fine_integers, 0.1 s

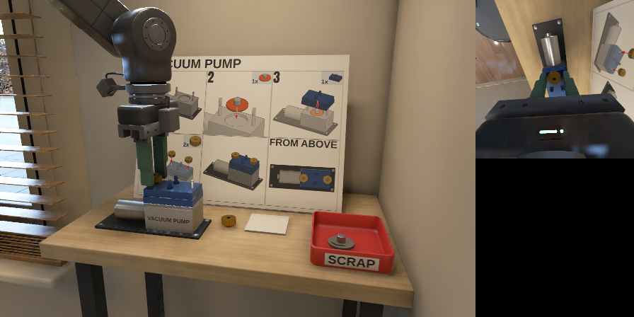R 535 -45 94, -1 0 -100, 85 52 -1, 32. Camera 276 -573 273, 62 74 -26, 76 -64 0
53486,-4482,9353,-15375,-27354,61,3245

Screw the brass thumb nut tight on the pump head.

53445,-4554,9337,-9267,-30021,-5,3245
